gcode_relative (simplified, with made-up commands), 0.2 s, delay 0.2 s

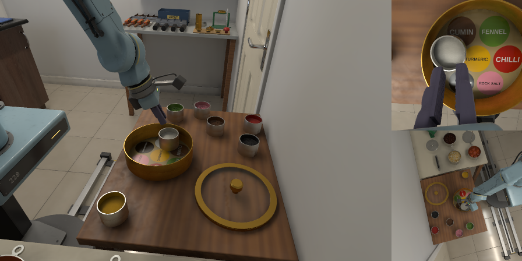R 530 101 108, 40 8 -91, 19 -98 0, 14. Base. Camera 649 -412 450, -4 81 -59, 100 8 4

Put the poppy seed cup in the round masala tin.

G91 G1 X5.6 Y-4.9 Z-20.8
